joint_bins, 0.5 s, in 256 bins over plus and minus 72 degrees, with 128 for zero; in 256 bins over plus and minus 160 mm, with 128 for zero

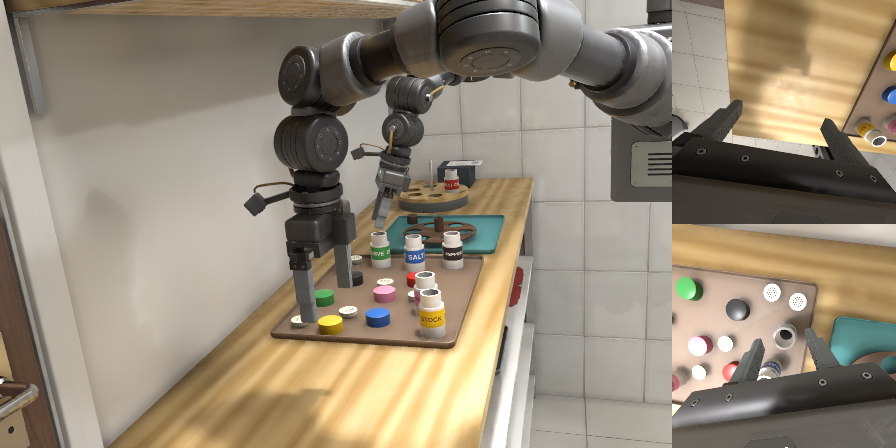R joints 99 10 -109 86 -61 -6 141, 621 -51 116, 31 14 -94, 42 -91 0, 58. L joints 130 59 -142 93 -73 19 117, 480 541 181, 0 0 -100, 0 -100 0, 110. Torso joints 764. Base. Camera 121 1273 504, 40 -88 -27, -92 -39 -10

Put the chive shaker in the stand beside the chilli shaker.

126 127 128 126 129 127 127 134 128 128 128 128 128 128 128 255 128 128 128 128
